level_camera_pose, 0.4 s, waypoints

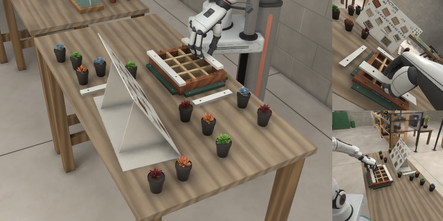R 169 821 1488, -1 100 0, -88 -1 -48, 23, tips 22 43 176, 34 87 178, 9 87 178, -15 61 79, -31 59 72. Base. Camera 914, 1 60 80, 100 -1 0
R542705622499600500412499452023t500500500i500500500m500500500r500500500l500500500 B500500500

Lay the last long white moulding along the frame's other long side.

R549707626497600503412498452008t500516496i499492498m499489495r500501500l501500500
